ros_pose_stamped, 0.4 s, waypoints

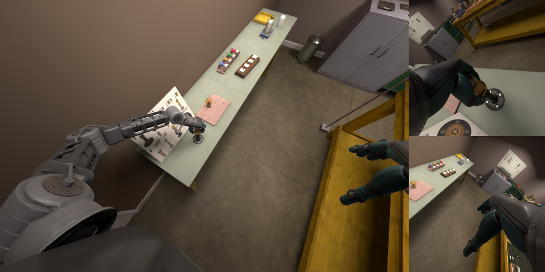R 421 -184 1467, 0 0 -100, 100 0 0, 96, tips 15 -12 123, 21 106 124, 4 106 125, -13 107 122. L 507 295 981, 0 1 -100, -73 68 0, 38, tips 15 -21 124, 24 -75 125, 5 -74 125, -10 -41 58. Base. Camera 210 35 1747, 35 24 -90, 57 -82 0
right_pose: {position: {x: 0.4210, y: -0.1844, z: 1.4666}, orientation: {x: 0.707, y: 0.707, z: 0.000, w: 0.000}}
right_gripper: {position: 0.0960}
right_thumb: {thumb_x: 0.0149, thumb_y: -0.0120, thumb_z: 0.1231}
right_index: {index_x: 0.0211, index_y: 0.1057, index_z: 0.1242}
right_middle: {middle_x: 0.0039, middle_y: 0.1063, middle_z: 0.1253}
right_ring: {ring_x: -0.0126, ring_y: 0.1067, ring_z: 0.1216}
left_pose: {position: {x: 0.5071, y: 0.2955, z: 0.9814}, orientation: {x: -0.400, y: 0.916, z: 0.002, w: 0.003}}
left_gripper: {position: 0.0384}
left_thumb: {thumb_x: 0.0154, thumb_y: -0.0210, thumb_z: 0.1242}
left_index: {index_x: 0.0240, index_y: -0.0749, index_z: 0.1252}
left_middle: {middle_x: 0.0054, middle_y: -0.0739, middle_z: 0.1255}
left_ring: {ring_x: -0.0098, ring_y: -0.0408, ring_z: 0.0583}
base: {forward: 0.0000, left: 0.0000, turn_left: 0.000}

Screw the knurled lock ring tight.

right_pose: {position: {x: 0.4209, y: -0.1846, z: 1.4656}, orientation: {x: 0.707, y: 0.707, z: 0.000, w: 0.000}}
left_pose: {position: {x: 0.5082, y: 0.2946, z: 0.9822}, orientation: {x: -0.063, y: 0.998, z: -0.006, w: 0.005}}
left_gripper: {position: 0.0231}
left_thumb: {thumb_x: 0.0166, thumb_y: -0.0420, thumb_z: 0.1192}
left_index: {index_x: 0.0230, index_y: -0.0640, index_z: 0.1233}
left_middle: {middle_x: 0.0064, middle_y: -0.0619, middle_z: 0.1225}
left_ring: {ring_x: -0.0098, ring_y: -0.0415, ring_z: 0.0569}
base: {forward: -0.0003, left: 0.0001, turn_left: 0.000}
